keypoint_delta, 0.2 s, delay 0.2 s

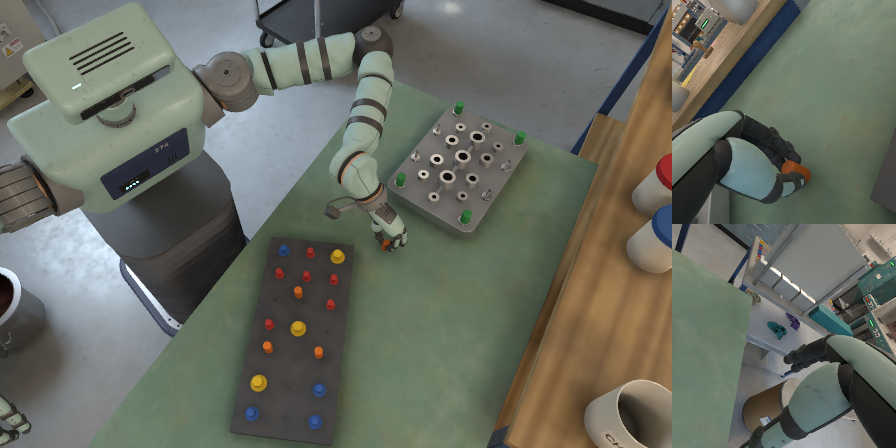R -375 573 114, 0 100 0, 51 0 -86, 81, tips 13 -10 103, 18 89 104, 3 90 105. L 114 884 479, 0 100 0, -85 0 52, 6, tips 13 -30 104, 20 -49 105, 6 -50 105. Base. Camera 908, 1 86 51, 100 -1 0

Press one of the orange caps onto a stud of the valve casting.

R500500500t500500500 L502465504504499497494499505t502486496i498507497m500507497 B500500500
